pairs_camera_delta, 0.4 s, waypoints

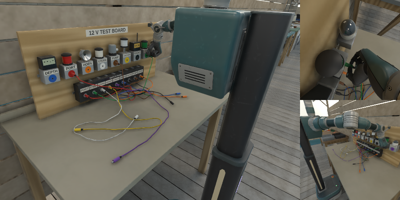R -14 -302 1340, -64 72 27, 54 17 82, 0, tips 17 39 106, 18 60 109, 7 45 63, -11 44 55, -22 42 50. Base. Camera 557, 5 -89 -46

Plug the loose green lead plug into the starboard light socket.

position x=+1 y=-1 z=-1 rotation rx=+0.0 ry=+0.0 rz=+0.1 grip=+5 thumb thumb_x=+0 thumb_y=-6 thumb_z=-1 index index_x=-1 index_y=+6 index_z=-1 middle middle_x=+0 middle_y=-1 middle_z=+1 ring ring_x=+0 ring_y=+0 ring_z=+0 little little_x=+0 little_y=+0 little_z=+0 | base forward=+0 left=+0 turn_left=+0.0
